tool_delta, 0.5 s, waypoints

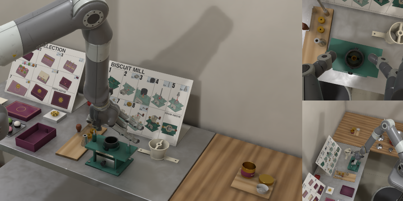R -113 932 1476, 14 88 46, 96 0 -28, 74, tips 0 -50 176, 30 120 161, 0 47 178, -30 121 160. Base. Camera 1084, 3 47 88, 100 -6 0

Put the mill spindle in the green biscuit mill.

R570438529497495505464t500519500i500504496m500480500r500504496
